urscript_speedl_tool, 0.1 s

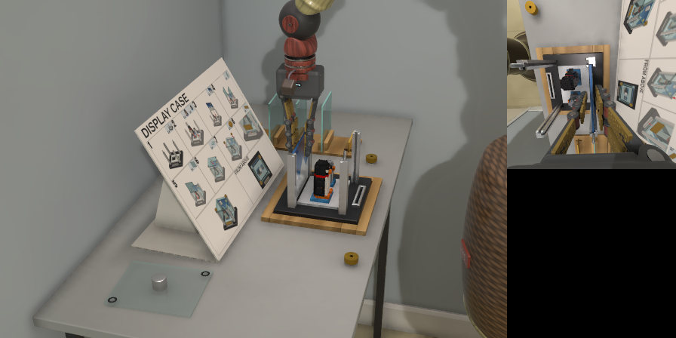R 81 663 1352, 1 100 -1, -95 1 30, 18. Base. Camera 794, -1 47 88, 100 3 0

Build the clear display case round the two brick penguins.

speedl(in_tool([-0.001, -0.002, -0.100, 0.00, 0.00, 0.00]), a=5)
rq_move(220)
set_base([0.000, 0.000, 0.00])
